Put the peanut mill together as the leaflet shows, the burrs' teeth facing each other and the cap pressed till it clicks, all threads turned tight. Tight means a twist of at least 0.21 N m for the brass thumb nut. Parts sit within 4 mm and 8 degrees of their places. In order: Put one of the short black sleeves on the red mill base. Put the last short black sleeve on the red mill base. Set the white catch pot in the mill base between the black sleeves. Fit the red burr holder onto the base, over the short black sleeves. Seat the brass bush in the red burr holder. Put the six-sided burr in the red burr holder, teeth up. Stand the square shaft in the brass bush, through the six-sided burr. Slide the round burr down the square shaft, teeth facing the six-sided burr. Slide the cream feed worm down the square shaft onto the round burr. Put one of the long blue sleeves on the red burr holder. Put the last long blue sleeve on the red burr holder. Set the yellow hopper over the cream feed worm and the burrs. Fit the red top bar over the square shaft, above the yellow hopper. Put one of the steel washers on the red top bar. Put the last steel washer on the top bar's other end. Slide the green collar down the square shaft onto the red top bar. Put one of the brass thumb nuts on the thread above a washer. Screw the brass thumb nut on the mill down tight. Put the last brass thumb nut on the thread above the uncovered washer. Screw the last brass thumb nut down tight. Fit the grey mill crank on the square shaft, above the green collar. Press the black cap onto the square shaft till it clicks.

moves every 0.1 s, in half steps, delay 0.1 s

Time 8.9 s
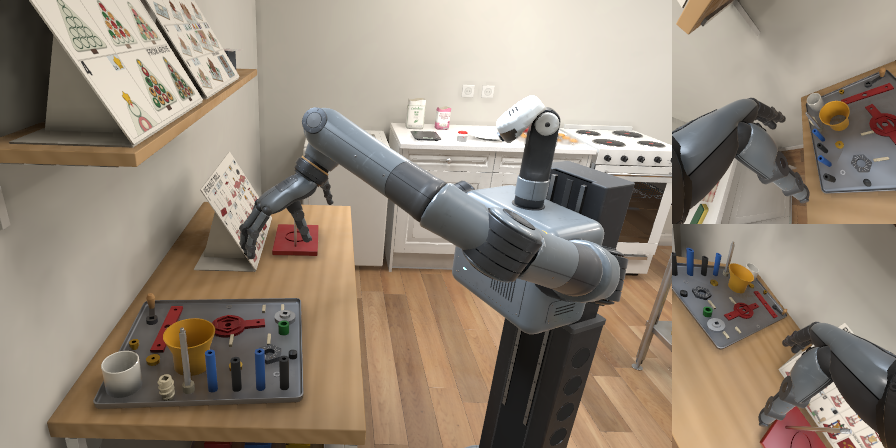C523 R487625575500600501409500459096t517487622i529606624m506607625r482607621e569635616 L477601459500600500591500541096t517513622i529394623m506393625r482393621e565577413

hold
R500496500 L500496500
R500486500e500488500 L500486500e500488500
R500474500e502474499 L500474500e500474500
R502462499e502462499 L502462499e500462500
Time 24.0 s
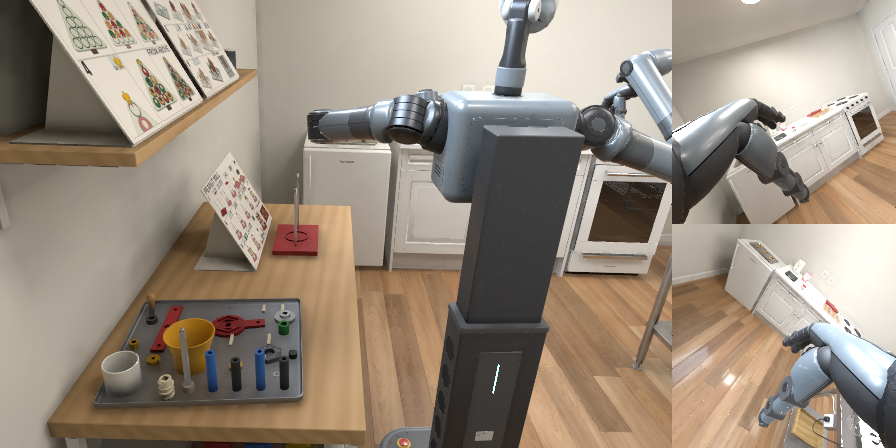C523 R717572629500600500495500600096t517487622i529606623m506607625r482607621e726583538 L603580673544575549480561424096t517513622i529394623m506393625r482393621e494574594

B518500502
B533500501
B545500501
R500506519 B551500501
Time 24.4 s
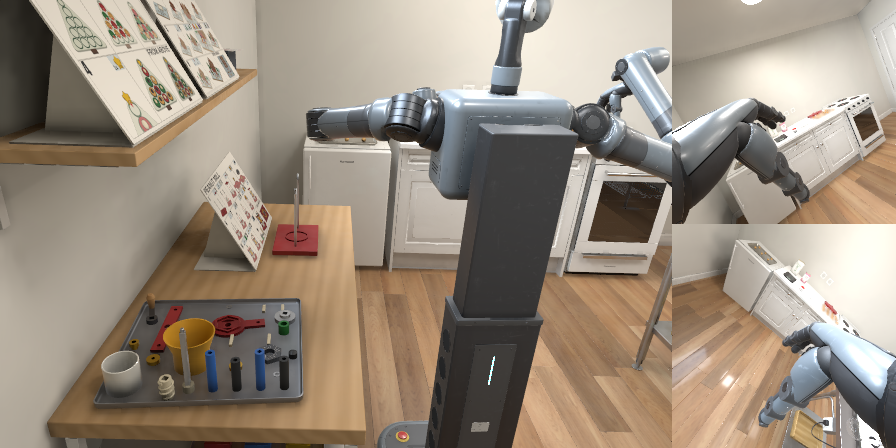C523 R716572637501600501495499600096t517487622i529606623m506607625r482607621e725583545 L602579681544575550481562424096t517513622i529394623m506393625r482393621e494574602

B550500501
B541500500
B526500500
B511500501
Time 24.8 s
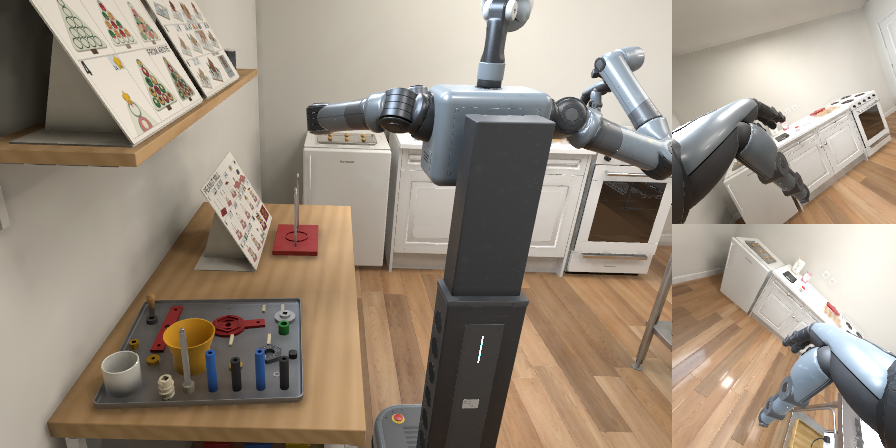C523 R714573661501600499494501600096t517487622i529606623m506607625r482607621e724583566 L600582705544575548481561423096t517513622i529394623m506393625r482393621e492574622

B501500505
B498500514
B499500525
R496502509 L495504508 B500500536
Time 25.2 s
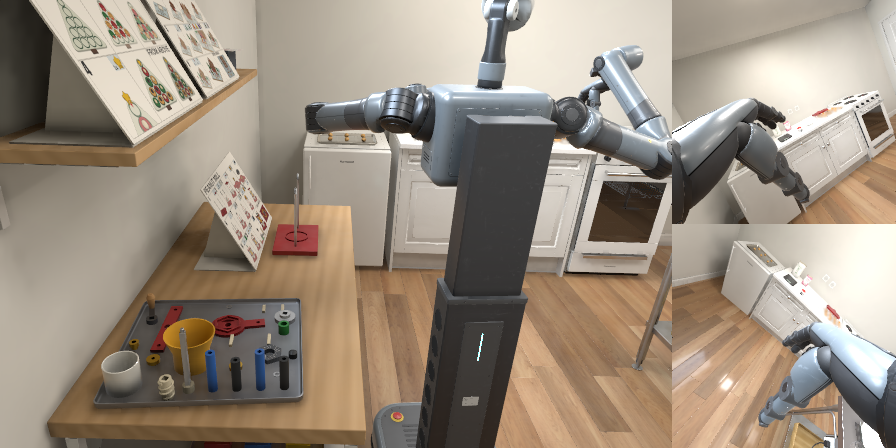C523 R712572661500600500492500600096t517487622i529606623m506607625r482607621e724583570 L597580702543575551483562423096t517513622i529394623m506393625r482393621e491574623

R494502513 L493506511 B501500544
B500500552
R496498498 B500500558
L499496491 B500500564
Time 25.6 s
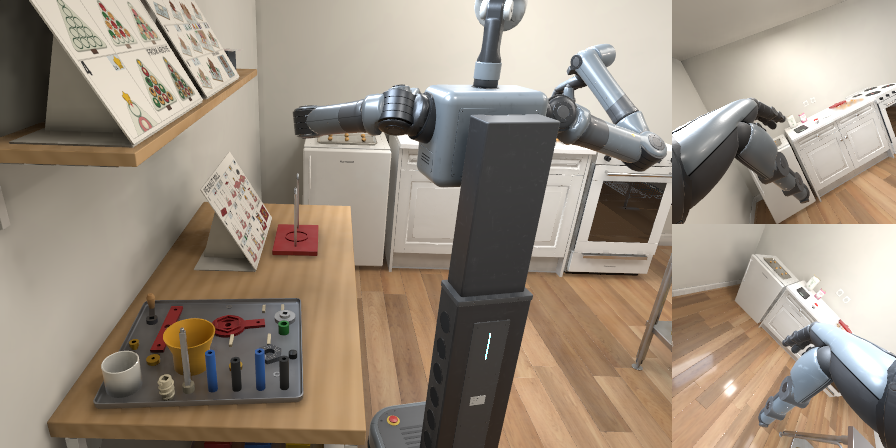C523 R695573679501600500478501597096t517487622i529606623m506607625r482607621e721583586 L576581702536575556494561421096t517513622i529394623m506393625r482393621e484574609

B500500569
L498500501 B500500574
B500500578
R497500502 B500500580
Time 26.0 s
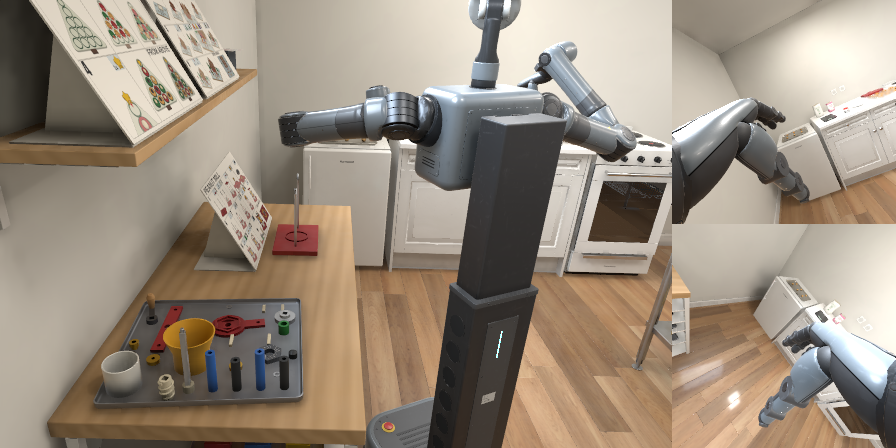C523 R668573695500600500457500590096t517487622i529606623m506607625r482607621e713583611 L546580693523575562511561422096t517513622i529394623m506393625r482393621e476574583

B500500581
L500498496 B500500580
B500500578
B500500576
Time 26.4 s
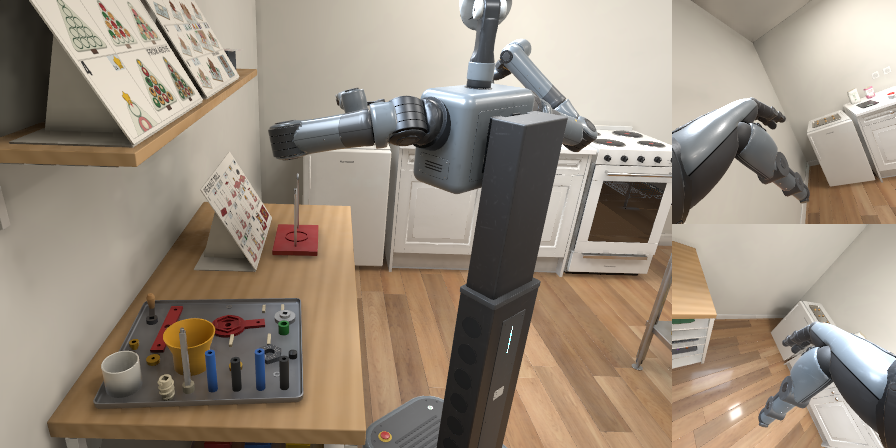C523 R633572707501600500437500577096t517487622i529606623m506607625r482607621e697583636 L515580675507575566529561427096t517513622i529394623m506393625r482393621e474574552

B500500572
B500500566
B500500560
B500500554
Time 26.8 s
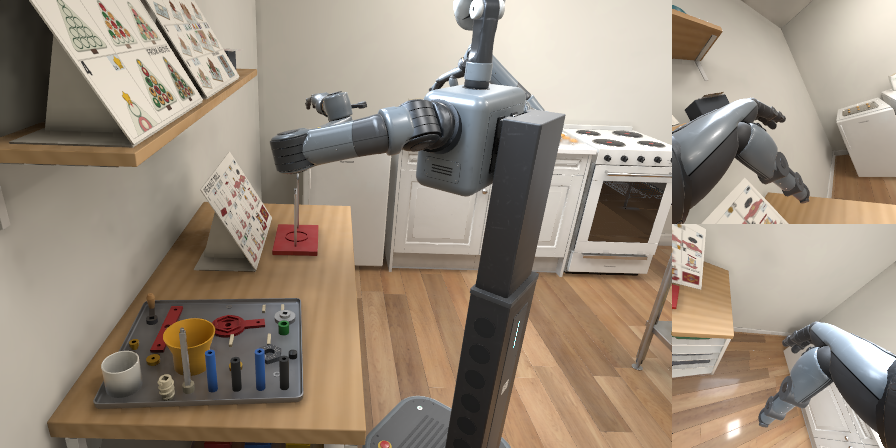C523 R600573711501600500422500562096t517487622i529606623m506607625r482607621e678583656 L492580654493575566544561435096t517513622i529394623m506393625r482393621e479574524

L503500501 B500500545
R503500501 B500500536
R504500502 B500500527
L502498503 B500500518
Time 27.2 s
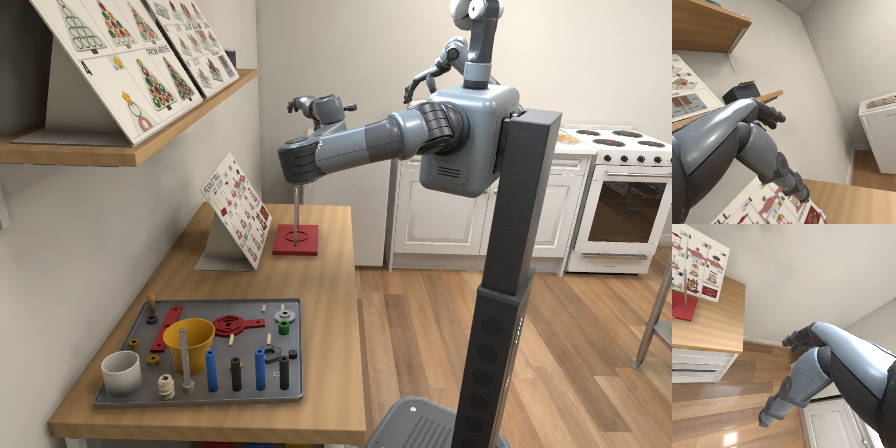C523 R581572709501600500414500551096t517487622i529606623m506607625r482607621e664583666 L481580639484575564553562441096t517513622i529394623m506393625r482393621e485574507

R503500501 B500500508
R504500500 L503500501
L503500501
hold
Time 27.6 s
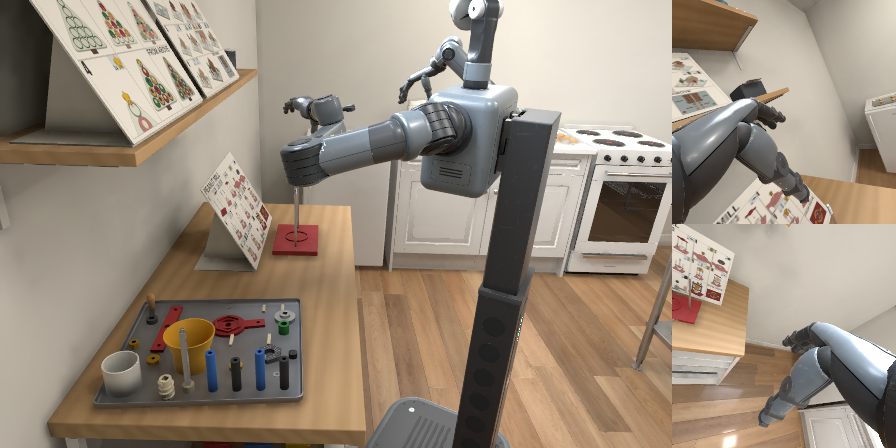C523 R578572709501600500413500549096t517487622i529606623m506607625r482607621e660583668 L479580637483575564554561442096t517513622i529394623m506393625r482393621e487574503

hold
hold
Le502508499
Le509536506
Le515560509
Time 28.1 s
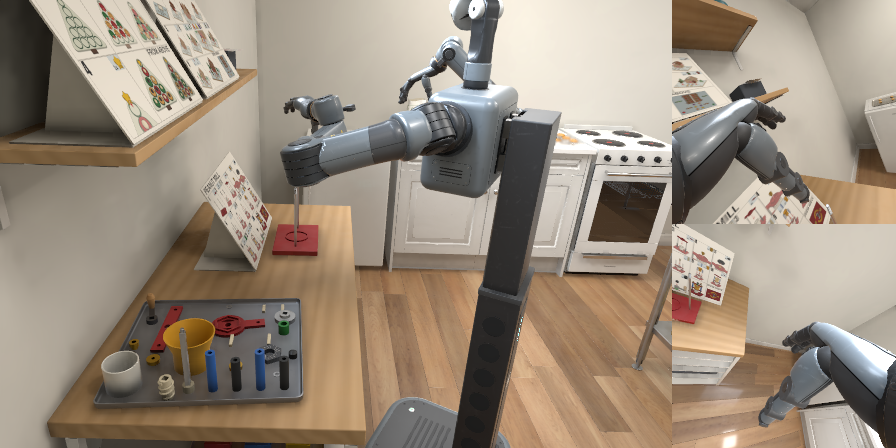C523 R578572709501600500413500549096t517487622i529606623m506607625r482607621e660583667 L479580637483575564554562442096t517513622i529394623m506393625r482393621e487575503

Le521570515
Le526572519
Le531572523
Le534572528
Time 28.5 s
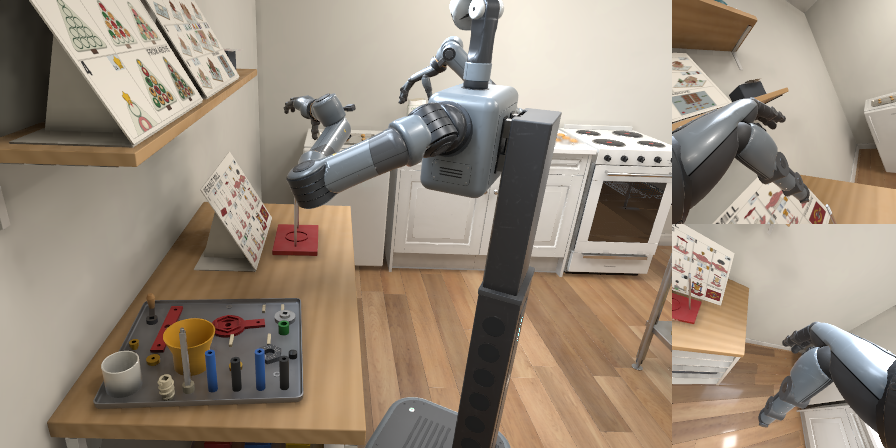C523 R578572709500600500413500549096t517487622i529606623m506607625r482607621e660583667 L479580637483575564554561442096t517513622i529394623m506393625r482393621e491589507

Le539572533
L500502500e544568537
Le548566541
Le552560543
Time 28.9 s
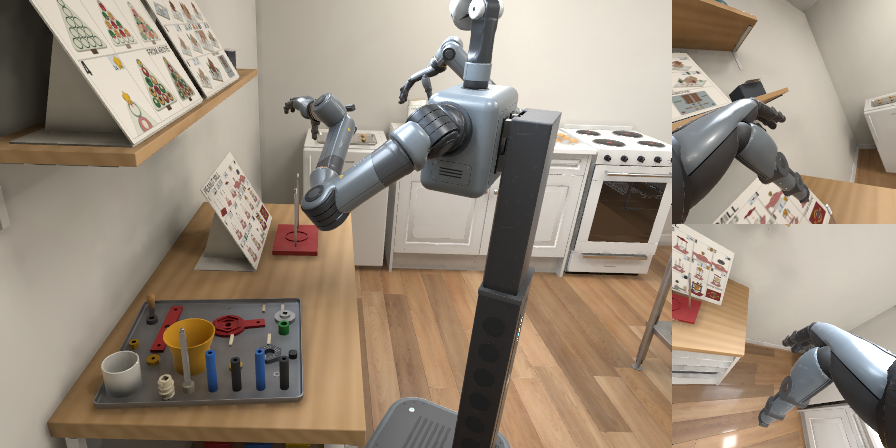C523 R578572709501600500413500549096t517487622i529606623m506607625r482607621e660583667 L479580637483575564554561442096t517513622i529394623m506393625r482393621e500605513

Le557554547
Le559550550
R496504498t500503501i500497501m500497500r500497500 L499502494500498500500t500497501i500503501m500503500r500503500e558544544
R479516489496494498500t500508502i499492501m500491500r501491500 L490504473499492498500t500492502i499508501m500509500r501509500e543530516
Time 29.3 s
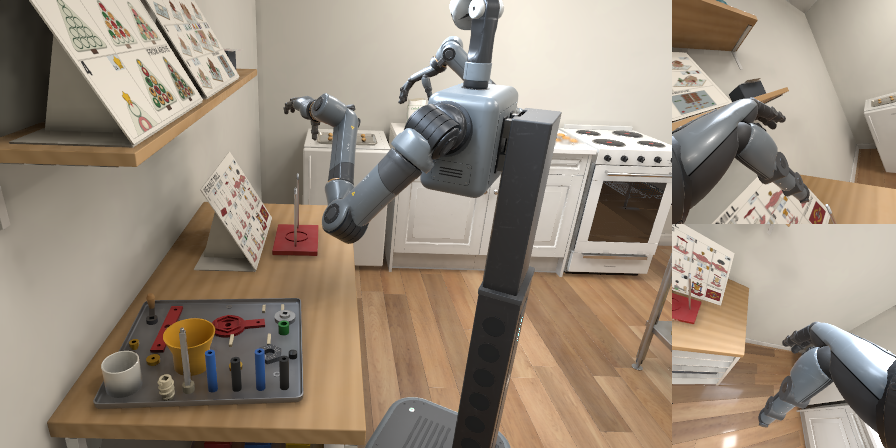C523 R578572709500600500413500549096t517487622i529606623m506607625r482607621e660583667 L479580637483575564554562442096t517513622i529394623m506393625r482393621e512617523

R458532477493488497500t500511502i499489501m500488500r501488500 L479508447499484494500t500489501i499511501m500512500r501512500
R430550463490484495500t500510501i499488500m500488500r501489500 L468514417499476491500t500489501i499512500m500512500r501512500
R412562453487480494500t500512500i499489500m500488500r501488500 L458518394500472488500t500488500i499511500m500512500r501512500
R407568452485476495500t500510500i499488500m500488500r501488500 L457518388500470488500t500488500i499512500m500512500r501512500
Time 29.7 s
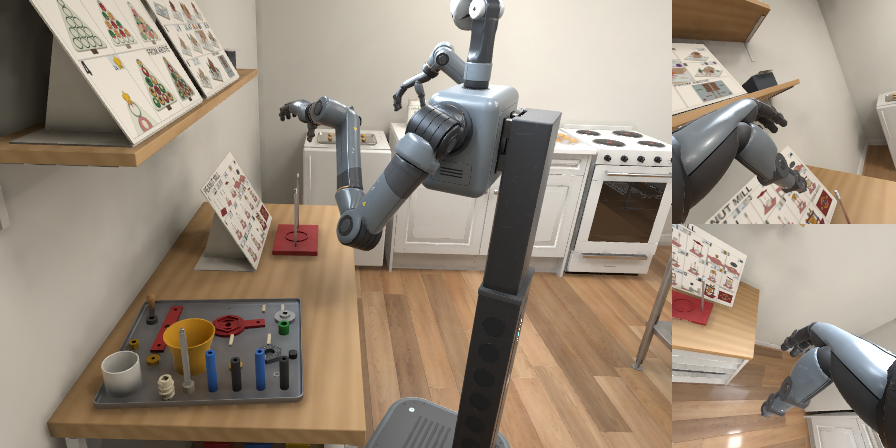C523 R569580704504600495409505542081t517498624i528594625m506596625r483595621e658581670 L475582626479576562562559449080t517502624i528406625m506404625r483405621e520623521

R407570452485476495500t500510500i499488500m500488500r501488500 L457518388498468489500t500489500i499512500m500512500r501512500
R407570452485476495500t500511500i499488500m500488500r501488500 L458518390497468488500t500489500i499512500m500512500r501512500
R408570453485478495500t500510500i500495500m500495500r500495500e450450540 L459518391497470488500t500490500i499512500m500512500r501512500
R411568454486478497500t500509500i500495500m500495500r500495500 L460518393499470487500t500490500i500505500m500505500r500505500
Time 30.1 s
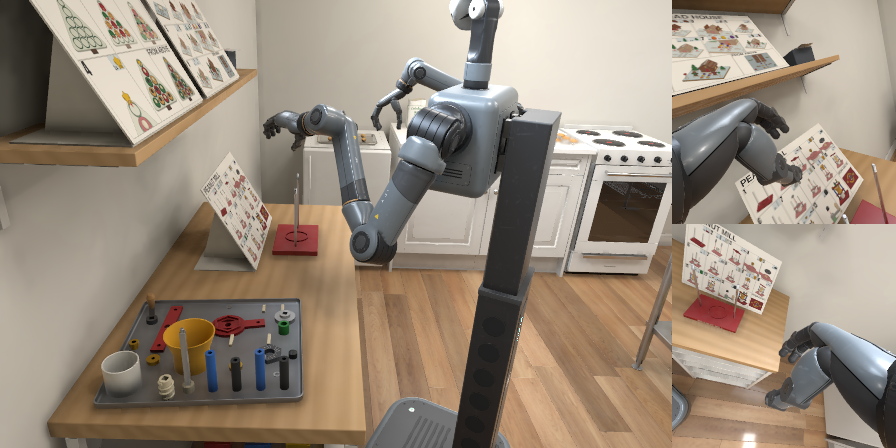C523 R549595693511598485404514524054t517510624i527580625m506581625r484581621e650574678 L465586601472578556578552465053t517489624i527420625m506419625r484419621e528626510

R413564455486480497500t500502500i500496500r500497500 L459518396500470488500t500493500i500504500m500505500r500505500
R417560457487480498500t500499500i500498500m500498500r500498500 L458518394498470489500t500495499i500505499r500502500
R422556461487482498500t500501500i500498500r500498500 L457518392497468488500t500501500i500502500m500502500
R438546468490486499500t501515497i499493498m500496499r500499500 L459518391497468488500t500497500i500502500m500501500
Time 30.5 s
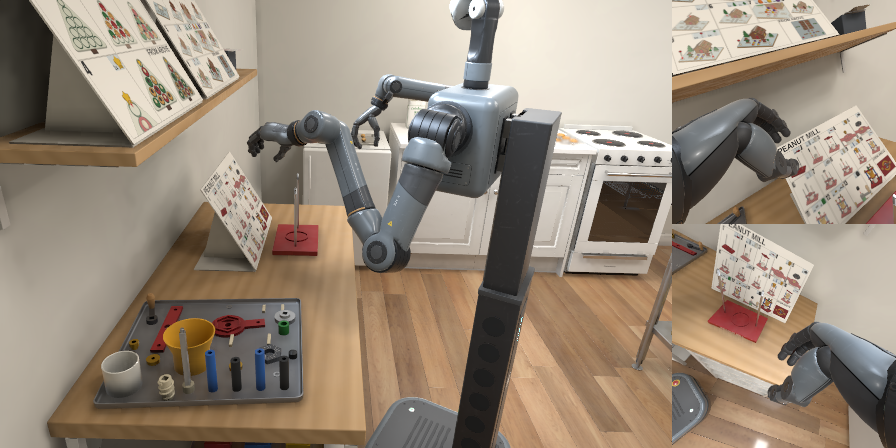C523 R531609684519596477402521507043t517516624i526575625m506576625r485576621e634569686 L456591577468581548588544483036t517479624i526428625m506427625r485427621e535627503

R455534476494488499500t500502500i500501500m500499500 L458518390498468489500t501487498i500506499m500504499
R476518484t499500500i500502500m500499500 L457516388500468488500t500499500i500499500m500501500e507496477
Rt499494501 L457516388500468488500
L457518388497468488500
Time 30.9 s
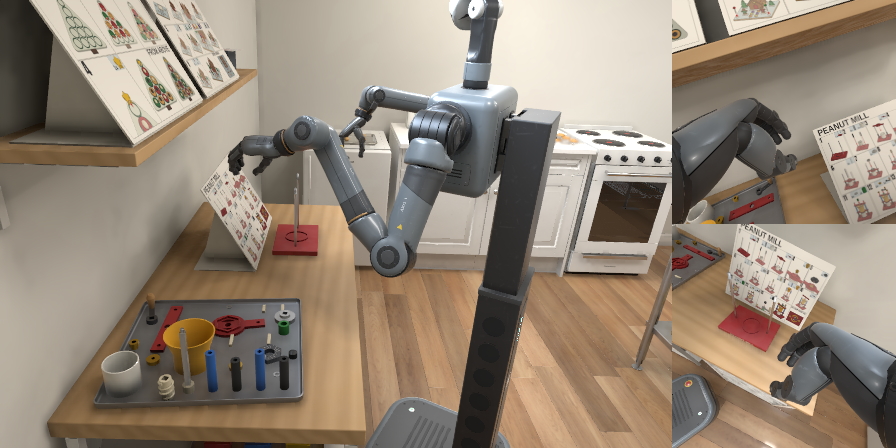C523 R521617678523594474403523497037t517521624i526574624m506575624r485575621e622578687 L446595552465585540593536505024t518472623i525432624m506430624r485428621e539627498

L457518388497468488500m500499500
R498500501498500501500 L456516391498468489500
L456518391498468489500
R500500500 L465526390500468488500
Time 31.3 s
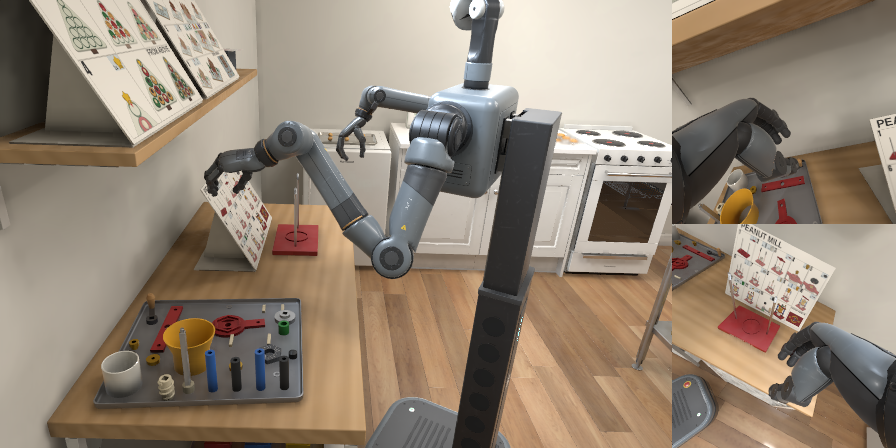C523 R521617678522594474402522497040t517518624i526575625m506575624r485575621e622578687 L437599527465589530592527527034t517478624i526428625m506428624r485428621e537626495

L477536390500468488500e503494482
L499550395501470490500
L520560403503472493500
L536570410506474494500
